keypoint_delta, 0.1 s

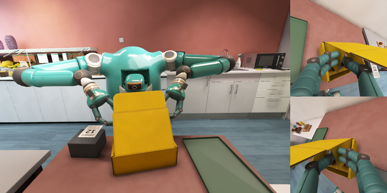R -130 241 445, 59 65 -47, -80 46 -38, 1, tips 0 -11 146, 12 6 145, -12 7 146. L 86 240 485, -42 64 -64, -88 -46 11, 1, tips 0 11 146, 12 -7 145, -12 -8 146. Base. Camera 1212, -1 31 95, 100 3 0

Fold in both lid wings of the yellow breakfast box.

R497526515505488491513482491t500517491i500490496m500489495 L500525514496486492488480489t500481490i500509498m500513495 B500500500
